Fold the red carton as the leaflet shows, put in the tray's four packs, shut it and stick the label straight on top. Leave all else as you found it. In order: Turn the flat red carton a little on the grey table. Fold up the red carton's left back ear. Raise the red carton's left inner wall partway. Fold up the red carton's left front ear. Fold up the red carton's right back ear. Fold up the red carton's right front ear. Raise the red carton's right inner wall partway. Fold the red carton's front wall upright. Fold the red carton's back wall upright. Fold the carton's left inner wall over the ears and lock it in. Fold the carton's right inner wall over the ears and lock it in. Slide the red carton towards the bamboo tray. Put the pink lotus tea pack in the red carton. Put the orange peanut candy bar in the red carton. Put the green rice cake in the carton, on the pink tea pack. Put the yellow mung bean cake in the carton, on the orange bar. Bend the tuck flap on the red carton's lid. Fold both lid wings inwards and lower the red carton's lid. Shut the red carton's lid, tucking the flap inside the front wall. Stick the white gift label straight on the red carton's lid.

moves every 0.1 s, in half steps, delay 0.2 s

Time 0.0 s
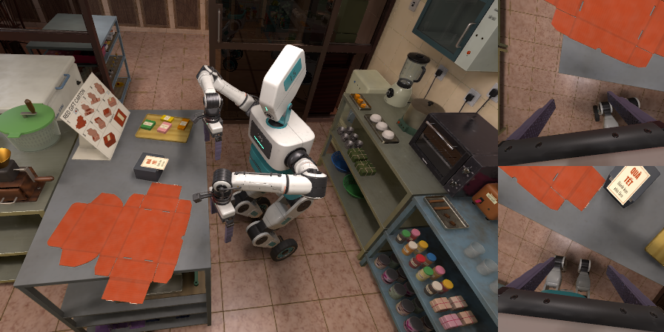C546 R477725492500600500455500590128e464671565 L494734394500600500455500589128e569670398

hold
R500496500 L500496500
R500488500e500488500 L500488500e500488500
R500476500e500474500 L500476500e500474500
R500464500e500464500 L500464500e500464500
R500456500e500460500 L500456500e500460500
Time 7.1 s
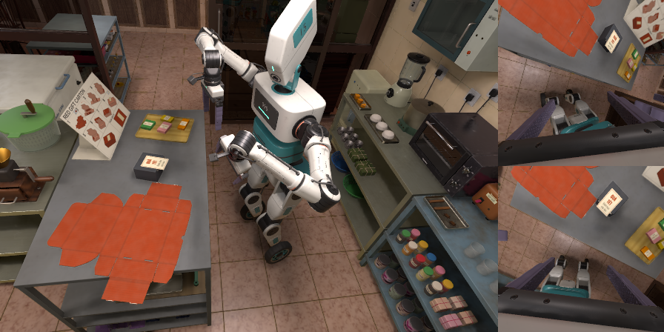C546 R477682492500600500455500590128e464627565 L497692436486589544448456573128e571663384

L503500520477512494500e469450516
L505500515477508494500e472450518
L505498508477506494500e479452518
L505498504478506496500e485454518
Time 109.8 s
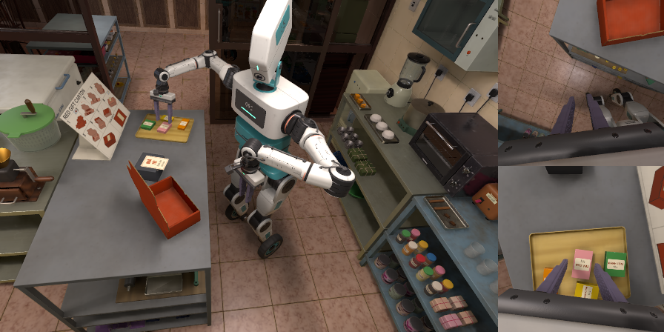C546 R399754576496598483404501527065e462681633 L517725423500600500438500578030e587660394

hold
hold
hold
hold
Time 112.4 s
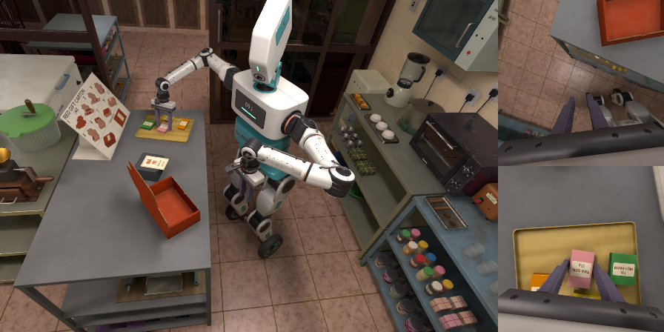C546 R399766575495598483404500527061e458677631 L517725423500600500438500578030e587660394

R500500500500500500497
hold
R500500500500500500497
hold
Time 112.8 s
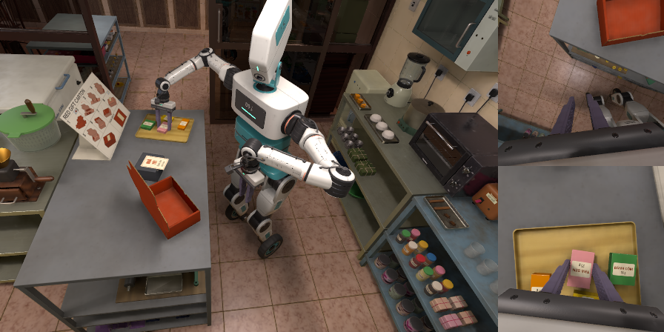C546 R398766575495598483404500527055e458677631 L517725423500600500438500578030e587660394

R500500500500500500497
hold
hold
R500500500500500500496
R500500500500500500509
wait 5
R499474497
R500448494
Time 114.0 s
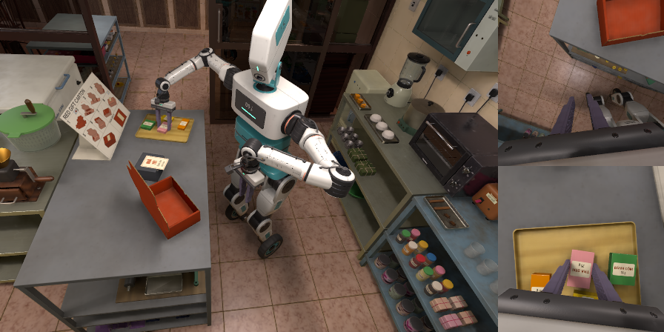C546 R399766575495598483404500527053e458677631 L517725423500600500438500578030e587660394

R510444474501502498500
R517454447501506498500
R526464411500510500500
R534474387500514500500
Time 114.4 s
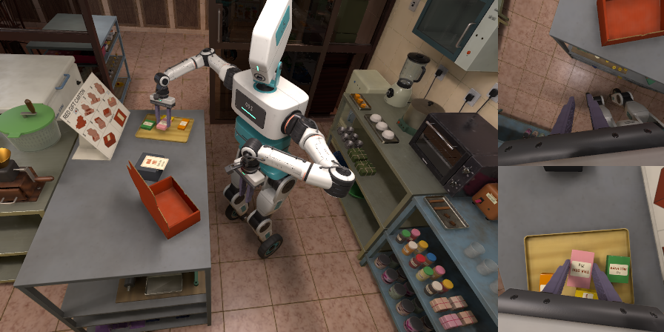C546 R401754566495598483405500531053e458677631 L517725423500600500438500578030e587660394

R539478376500514500500
R539478374498514499500
R539478376498514499500e427466427
R539478376498514499500e426456411
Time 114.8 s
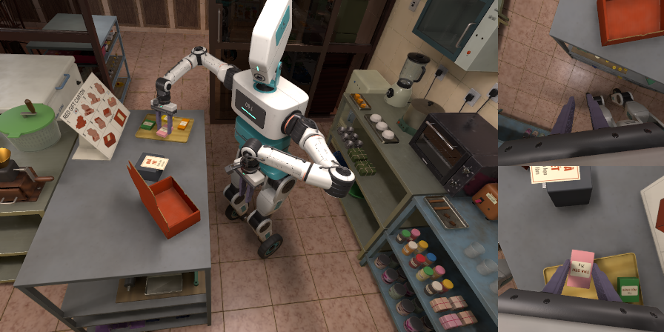C546 R409749539493599485409499540053e444672621 L517725423500600500438500578030e587660394

R539476376498516499500e429456398
R538476378498516499500
R540478378499514497500
R539478376498514499500
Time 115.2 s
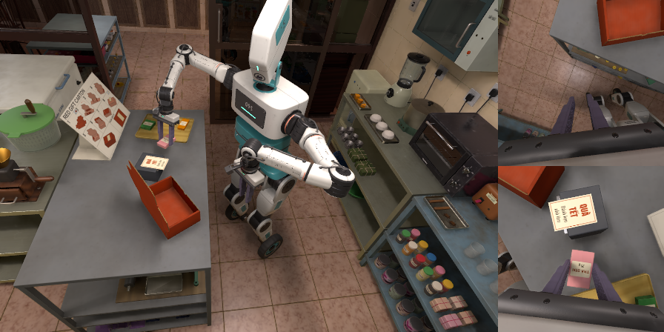C546 R416745515491599485413499549053e428663599 L517725423500600500438500578030e587659394

R539480376498514499500e471468368
R539482376498514499500
R539486376498514499500
R539490376498514499500
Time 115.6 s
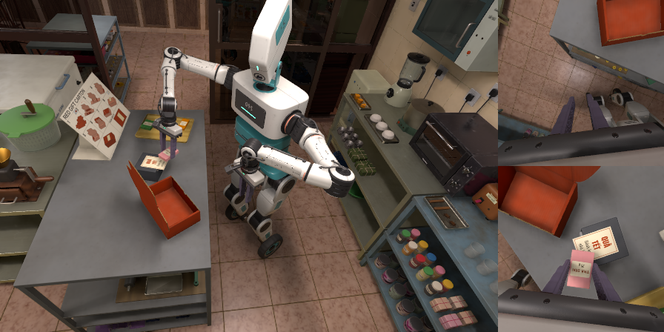C546 R426740485490599487420500560053e421656570 L517725423500600500438500578030e586659394

R539494376499514502500e519492371
R537498373499514502500e531496373
R537502373497514501500e540508376
R537504375497514501500e552514380
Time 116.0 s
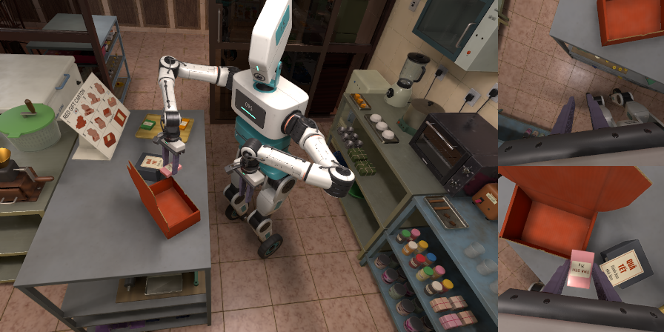C546 R433739461488599488426499567053e425655540 L517725423500600500438500578030e586660394

R536508377497514501500
R535512379497512501500
R527524401497510501500
R515540429497506501500
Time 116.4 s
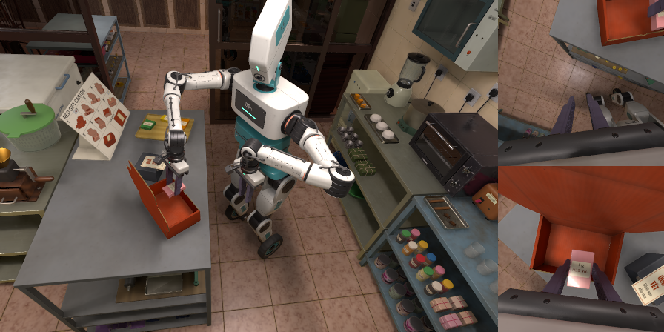C546 R442741434488599489434500575053e439661514 L517725423500600500438500578030e586660394

R500560458497504501500
R490574480e521544478
R486576491e515540488
R489568496
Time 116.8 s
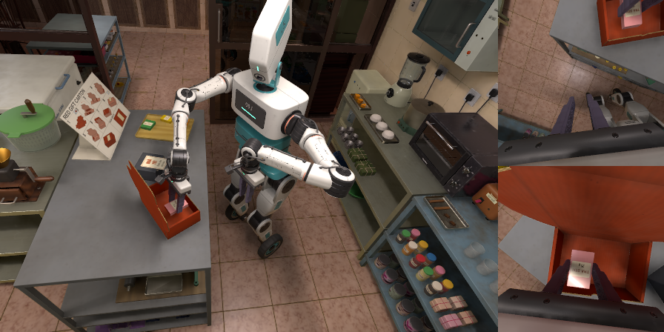C546 R444753423487599489436500577053e448671504 L517725423500600500438500578030e587660394

R494550498
R496530499
R498518499
R498514499
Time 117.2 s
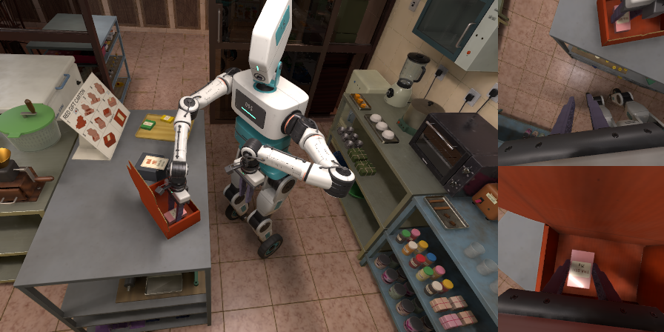C546 R442765422487598489436500577053e451678502 L517725423500600500438500578030e587660394

R500508500
hold
hold
hold
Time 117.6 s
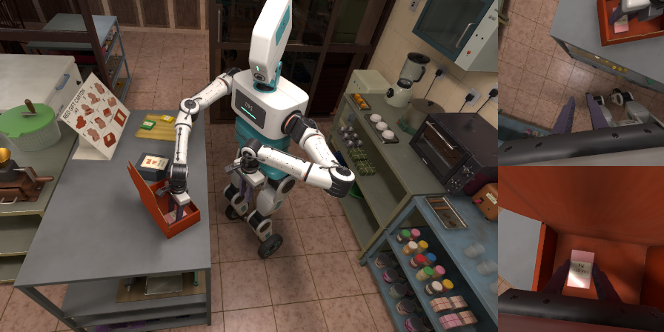C546 R442766422486598489436500577053e451679502 L517725423500600500438500578030e587660394

R500500500500500500512
hold
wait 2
R500500500
hold
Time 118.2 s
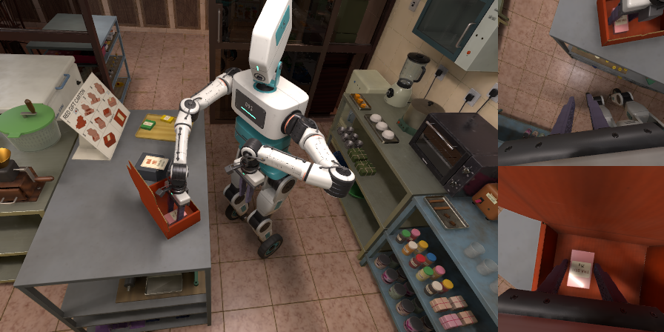C546 R442766422486598489436500577065e451679502 L517725423500600500438500578030e587660394

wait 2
R503478503
R510438508
R514410514
R515404518e475434523
R510418536501496498500e467436533
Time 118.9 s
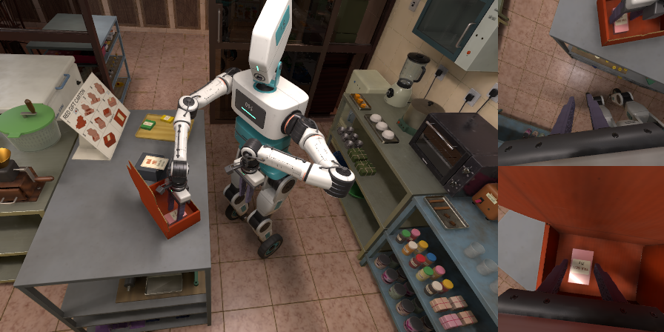C546 R444758423486598488436500577065e447671505 L517725423500600500438500578030e587660394

R504438561503492499500e452446555
R493462591503490499500e441454574
R486480614503488499500
R483492630503484497500
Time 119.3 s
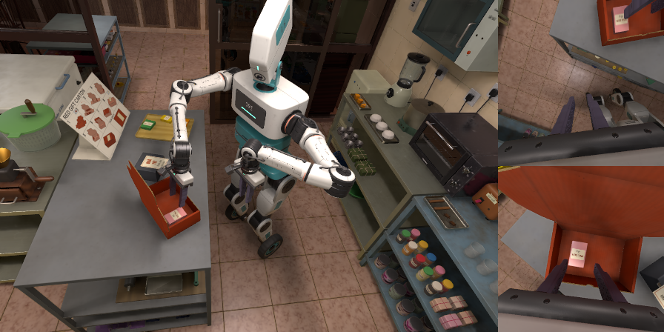C546 R445741434487598488433500574065e437659516 L517725423500600500438500578030e587660394

R481496634503484497500
R481500634505484498500e455486618
R482500632505484498500e467488620
R482504632505484498500e476496625
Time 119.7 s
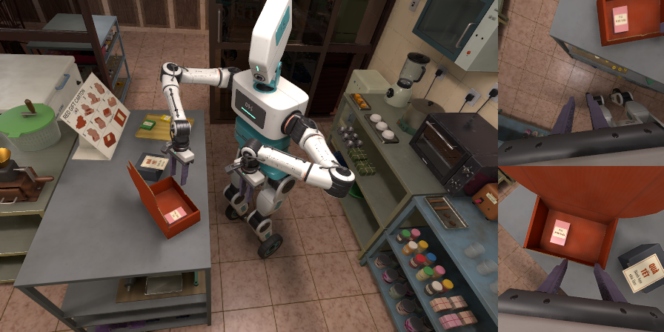C546 R442739461489599487425500567065e425654542 L517725423500600500438500578030e587660394

R481508634505484498500e486504633
R481510634504484499500e498512635
R482514632504484499500e509520639
R480516631505484498500e523530642
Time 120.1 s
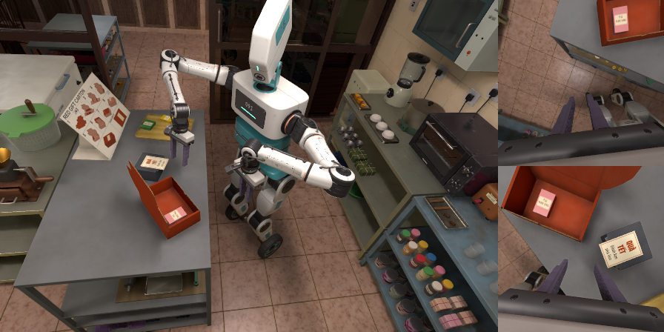C546 R437740493491599488417500556065e422655571 L517725423500600500438500578030e587660394

R480518633505484498500e541536647
R481520634504482499500e560546647
R482520632504482499500e578552639
R481520634504484499500
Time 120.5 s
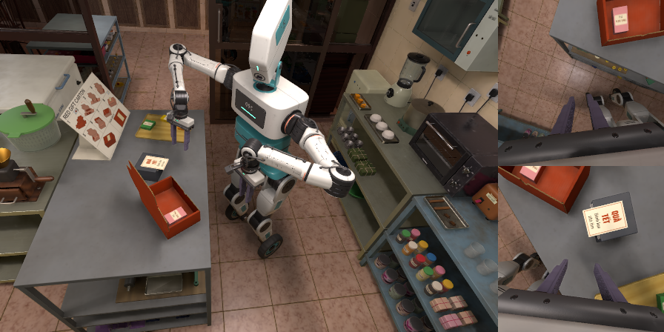C546 R434743518494599488411500546065e431663603 L517725423500600500438500578030e587660394

R481520634504484499500
R480520633504484499500
R481522634505484498500
R481522636504484499500
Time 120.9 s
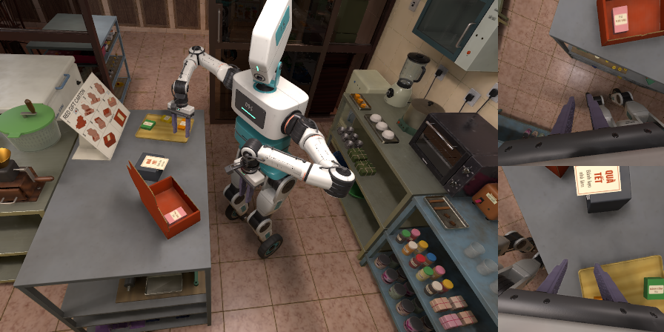C546 R430747550496599489406500533065e455678629 L517725423500600500438500578030e587660394

R480520637504484499500e615534540
R482520625506486500500e588524521
R486518603504488499500e564512512
R489516572504492499500e538502507
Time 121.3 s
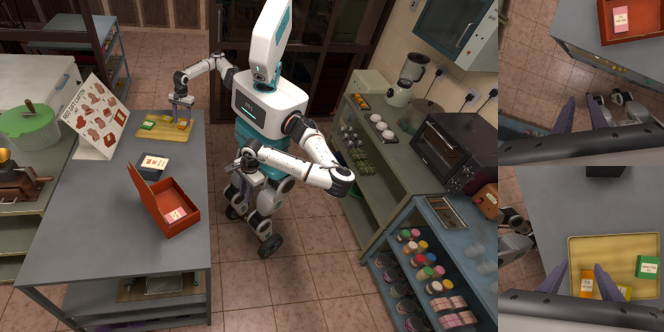C546 R426750575498599489403500523065e480686638 L517725423500600500438500578030e587660394

R495514538504496499500e516500504
R497514514
R499514504
R500510500
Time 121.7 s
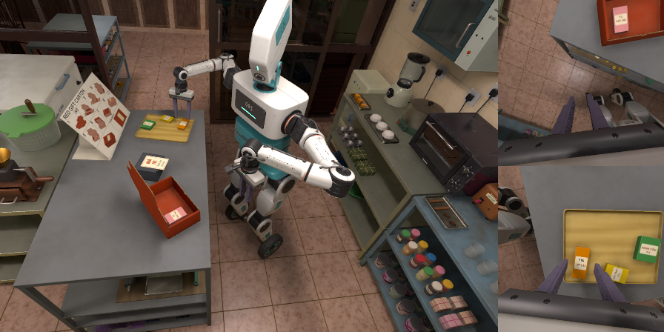C546 R425753587499600491402500518065e485686639 L517725423500600500438500578030e587660394

R500504500500500500500
hold
hold
R500508500500504500489
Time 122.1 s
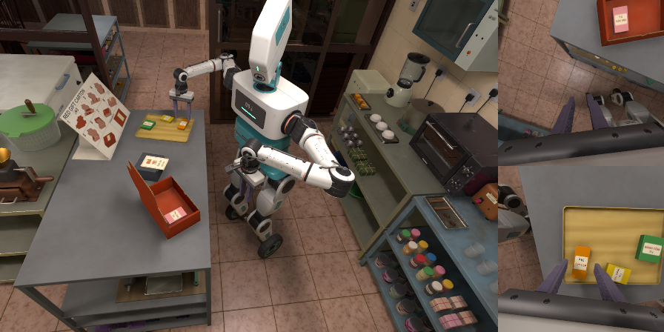C546 R425755587499600491402500518065e485686639 L517725423500600500438500578030e587660394

R500514500500506500500
R500516500500508500500
R503516499500508500500
R503516499500506500500
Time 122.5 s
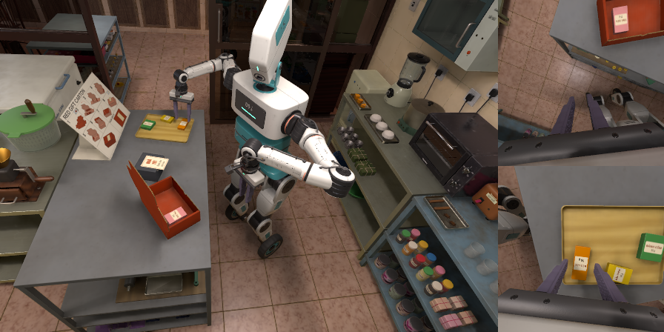C546 R425757587498600491402500522065e485686639 L517725423500600500438500578030e587660394

R500516500500506500500
R500520500500504500500e501508498
R500526500
R500526500
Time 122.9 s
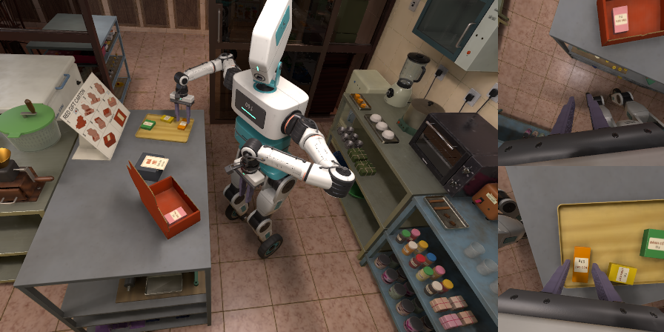C546 R425761587498600492403500526054e485687639 L517725423500600500438500578030e587660394

R500524500
R500516500
hold
hold
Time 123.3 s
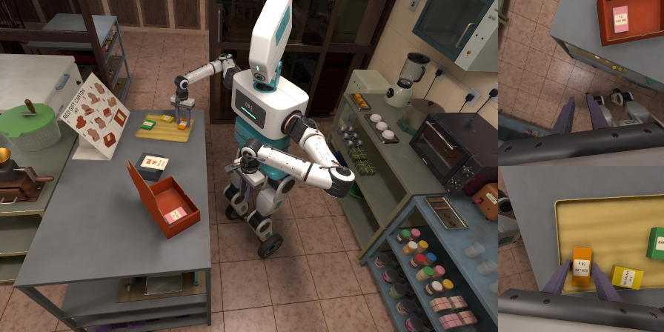C546 R425766587498600492403500526054e484687639 L517725423500600500438500578030e587660394

hold
R500498500500502500497
R500500500500502500496
R500500500
R500500500500500500497
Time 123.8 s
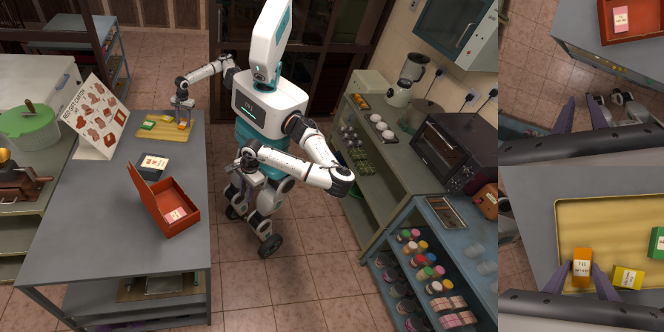C546 R425766587498600492404500527050e484687639 L517725423500600500438500578030e587660394

hold
R500500500500498500497
hold
R500500500500500500497
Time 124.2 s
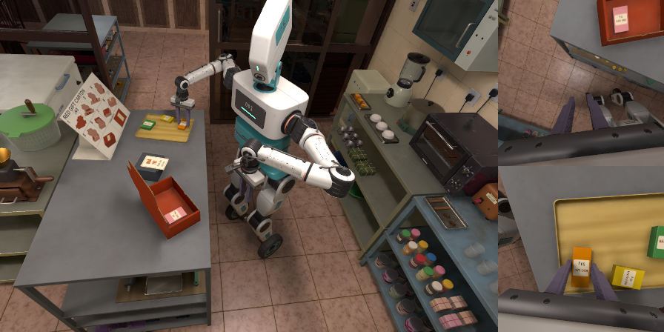C546 R425766587498600492404500527044e484687639 L517725423500600500438500578030e587660394

hold
hold
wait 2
R500474500
R500448494e503504499
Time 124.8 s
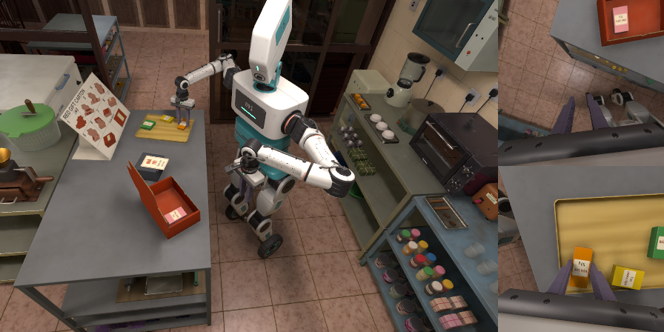C546 R425766587498600492404500526042e484687639 L517725423500600500438500578030e587660394

R502444471500504500500
R501452443500508500500
R501462409500510500500
R502472382500514500500
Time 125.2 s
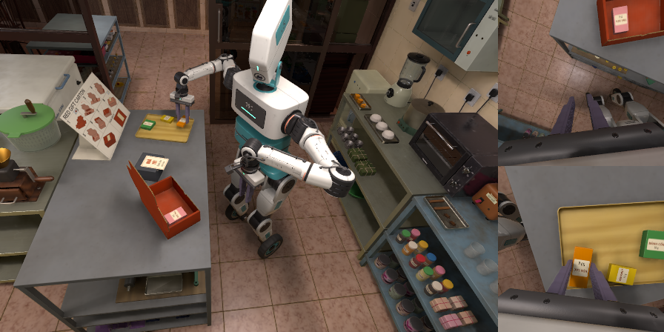C546 R425755581497600492404500529042e481686639 L517725423500600500438500578030e587660394

R505476370500516500500e376464455
R505476370498516499500e371450439
R505474370498516499500
R506474370498516499500
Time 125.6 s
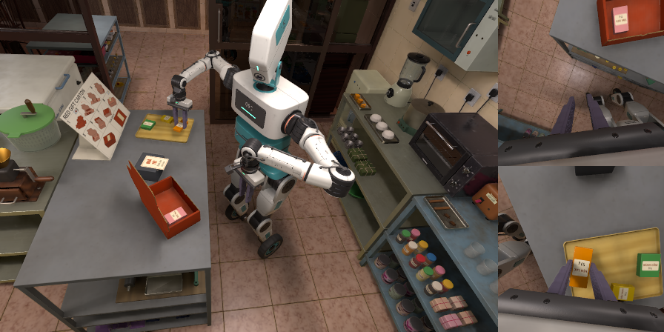C546 R426750558496600493408499538042e455677629 L517725423500600500438500578030e587660394

R505474370498516499500e395428385
R503476369498516499500e410428372
R503476369498516499500e429438366
R505478368498516499500
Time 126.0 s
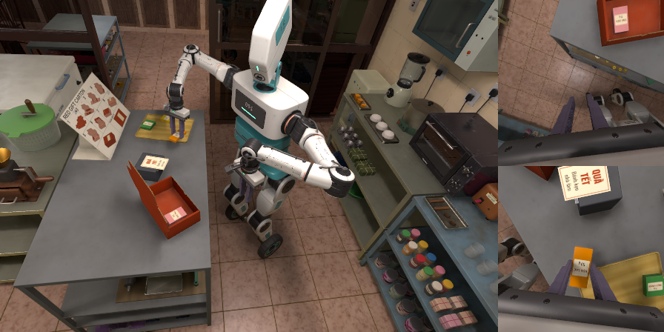C546 R427745530495600493413499549042e431662604 L517725423500600500438500578030e586660394

R503480367498516499500
R501484367498516499500
R502488365496516501500e490480369
R502494365496516501500
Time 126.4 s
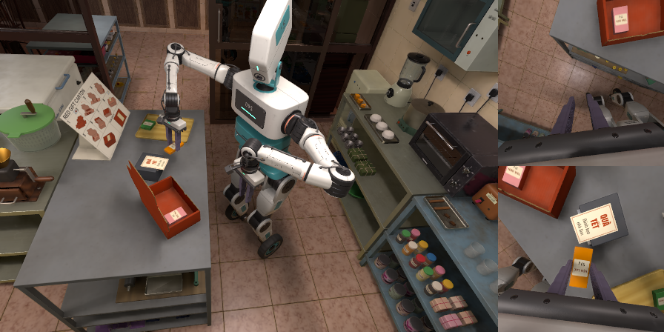C546 R428741501495600495419499559042e422654573 L517725423500600500438500578030e586660394

R501500367498516499500
R501504367498516499500
R501506367497516501500e532514377
R500510370497516501500e542522379
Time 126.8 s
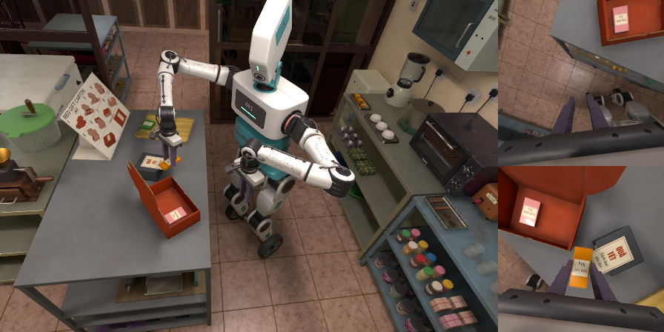C546 R429740472495600495427499568042e424654544 L517725423500600500438500578030e586660394

R499522391497514501500e542530400
R496538416497510501500
R491556448
R487570476497502501500
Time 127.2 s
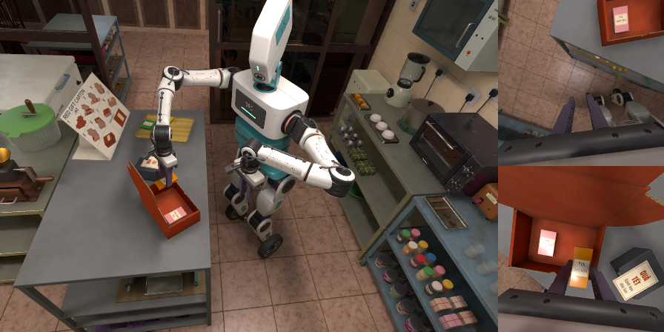C546 R430744447494600496435499576042e433660521 L517725423500600500438500578030e587660394

R484576490
R488572493
R493554495
R494534498e506512496
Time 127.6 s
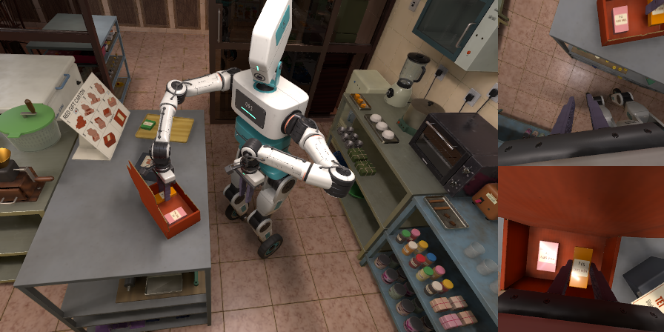C546 R428759442494600495436500577042e436671516 L517725423500600500438500578030e587660394

R498520499e503506497
R500514500e502504501
R500510500e500508500
Re500502500
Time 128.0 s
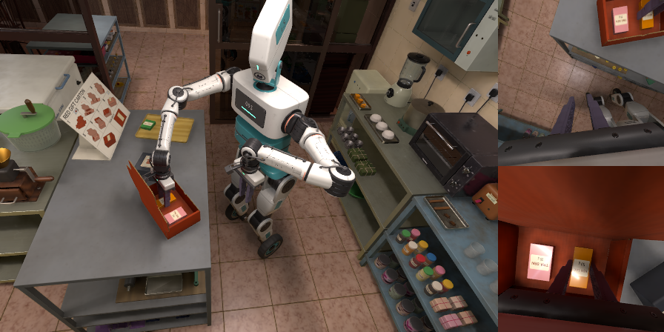C546 R427766441494600495436500577042e437674515 L517725423500600500438500578030e587659394

hold
hold
hold
hold
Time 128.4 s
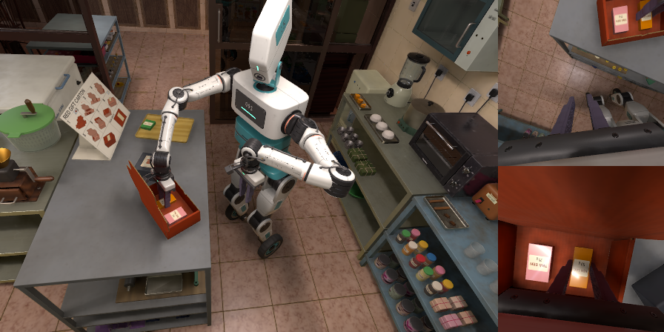C546 R427767441493600495436500577042e437674515 L517725423500600500438500578030e587660394

hold
hold
R499500502
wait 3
R500502500500500500540
R500502500500500500540
R500502500500500500540
R500500500500500500536
hold
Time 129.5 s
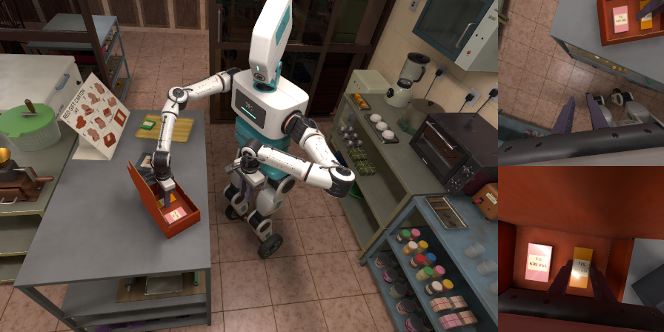C546 R427767441493600495436500577059e437674516 L517725423500600500438500578030e587660394

hold
hold
hold
R503478503
R510438508
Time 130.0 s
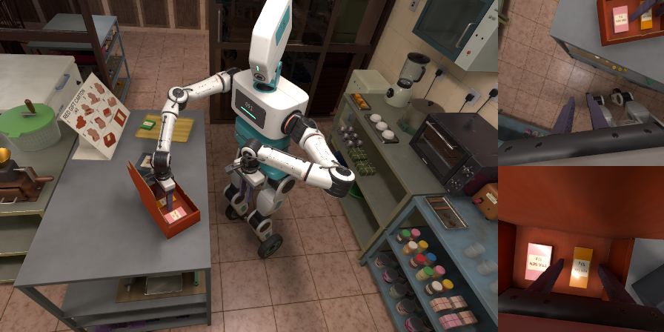C546 R427767441493600495436500577085e437674516 L517725423500600500438500578030e587660394

R514410514
R515404518e486436527
R505418534500504500500e483438536
R490440558500510500500
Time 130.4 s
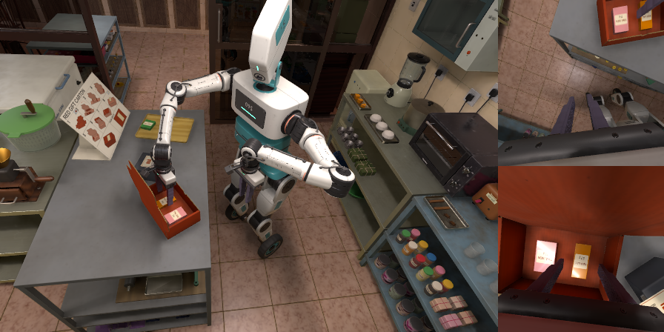C546 R430750444493600494436500577085e433663521 L517725423500600500438500578030e587660394

R471462585500516500500
R458478606500520500500
R449490618502522501500e467476609
R448494621501524503500e475480610
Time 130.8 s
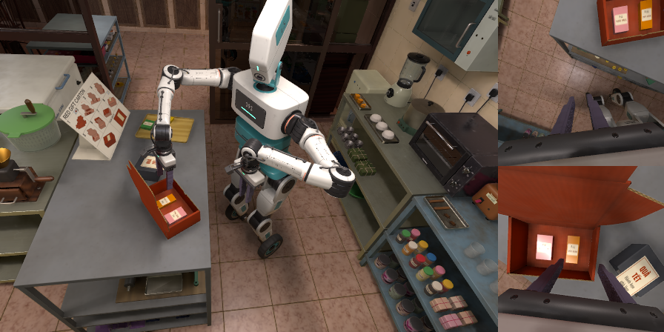C546 R426741458492599494443500582085e426655538 L517725423500600500438500578030e587660394

R448498621501524503500e483488613
R448502621502524501500e490500611
R448504620502524501500e499504610
R448508620501524503500e506510608
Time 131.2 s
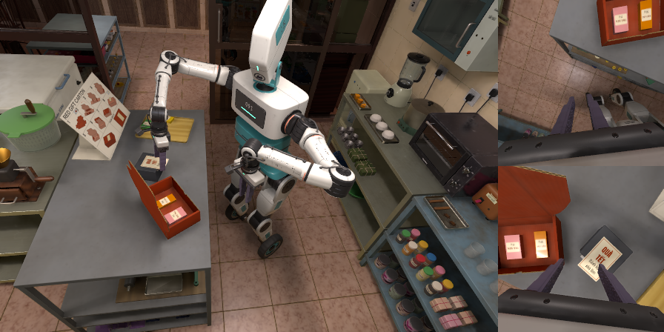C546 R414739484489599495458500591085e422652563 L517725423500600500438500578030e587660394

R450510620501522503500e513516607
R448514621502522501500e520518603
R448518620501524503500e525536601
R448520620501524503500e531546596
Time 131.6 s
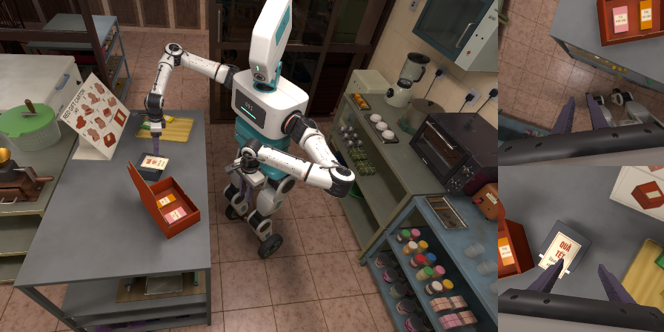C546 R403741511487599497475500597085e425655587 L517725423500600500438500578030e587660394

R448520621501524503500e537536586
R446518621501524503500
R448518620501524503500
R448518620501524503500
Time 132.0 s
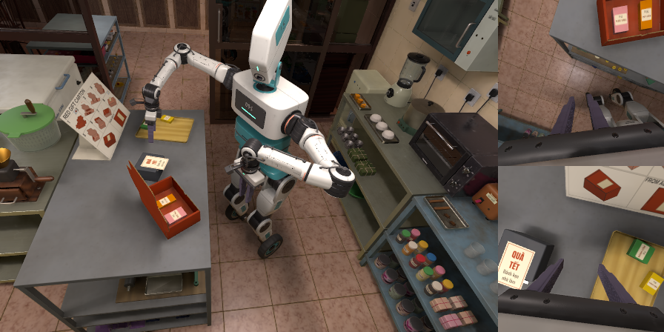C546 R392745537485599499493500600085e433664607 L517725423500600500438500578030e587660394

R448518620501522503500
R448518620501522503500
R455520607501522503500
R463518584501518503500
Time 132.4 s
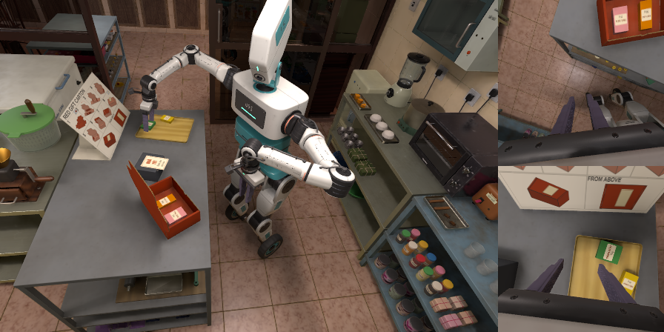C546 R381749564484599502511500599085e442670619 L517725423500600500438500578030e587660394

R476514555501510503500
R487510525501504503500
R495510507
R500512500
